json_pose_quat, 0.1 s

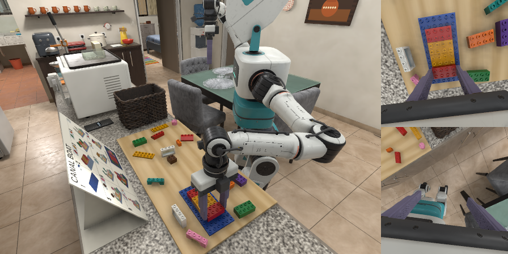R 275 -131 333, 0 0 -100, 0 -100 0, 128. L 253 605 48, 0 0 -100, -81 -58 0, 62. Base. Camera 275 1017 601, 9 -85 -52, -100 -8 -3
{"right": {"position": [0.275, -0.131, 0.333], "rotation": [0.001, -1.000, 0.000, 0.000], "gripper": 0.128}, "left": {"position": [0.253, 0.605, 0.048], "rotation": [0.001, 0.890, -0.456, -0.001], "gripper": 0.062}, "base": [0.000, 0.000, 0.000]}

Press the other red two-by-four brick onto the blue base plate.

{"left": {"position": [0.254, 0.604, 0.043], "gripper": 0.053}}
